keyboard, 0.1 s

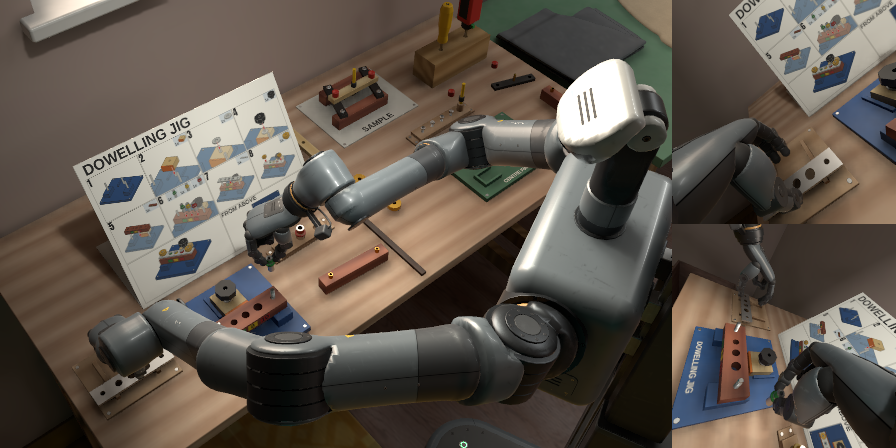R -113 1123 877, 0 100 0, -100 0 -1, 0, tips 16 35 123, 24 57 125, 6 44 64, -14 42 56. L -343 1164 685, 0 100 0, 63 0 -78, 47, tips 17 -15 124, 26 -78 125, 6 -78 125, -13 -40 66. Base. Camera 1226, 1 76 65, 100 -1 0

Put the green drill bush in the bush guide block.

R> a12 r2 s23
